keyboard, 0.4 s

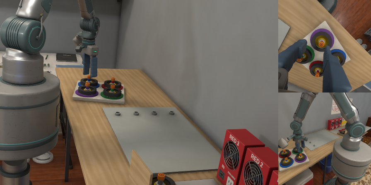R -204 547 1757, 0 100 0, -64 0 77, 52. Base. Camera 676, 4 33 94, 99 -11 0

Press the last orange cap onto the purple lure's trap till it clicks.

> a11 r55 s26 z18
